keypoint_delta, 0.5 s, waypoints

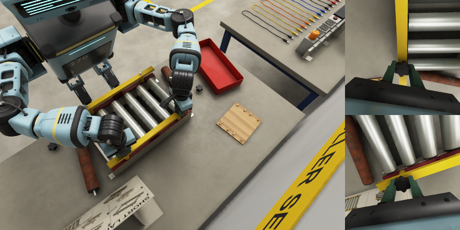R -166 770 262, 0 100 0, 84 -1 55, 33. L 52 770 452, 0 100 0, -45 0 89, 34. Base. Camera 1716, 3 87 49, 100 -3 0

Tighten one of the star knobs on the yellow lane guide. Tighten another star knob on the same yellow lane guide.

R501500502504500548488501444 L498500500553500486451500513 B500500500
